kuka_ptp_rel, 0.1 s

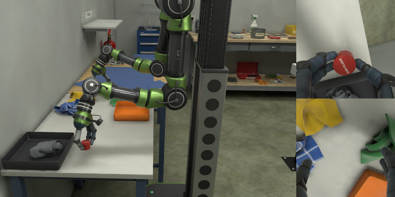R joints 22 0 107 31 -81 130, 490 -327 113, 0 1 -100, -86 -50 0, 126, tips 0 -75 145, 12 74 147, -12 74 146. L joints 6 -7 111 -34 -83 -122, 439 322 94, -1 0 -100, 40 92 -1, 31, tips 0 24 145, 12 -24 146, -12 -25 146. Torso joints 708. Base. Camera 179 1299 686, 0 -93 -37, -100 -1 1

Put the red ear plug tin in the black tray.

L: PTP_REL {A1 0.19, A2 2.30, A3 -2.61, A4 1.22, A5 1.86, A6 -2.43}
L: GRIP(16.7)
